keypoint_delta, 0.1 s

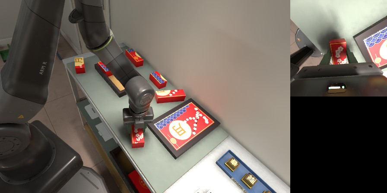R 23 616 387, 0 100 0, 99 0 15, 48. Camera 668, 7 73 68, 100 -9 0

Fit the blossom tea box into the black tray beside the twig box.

R500478501505499502496499500
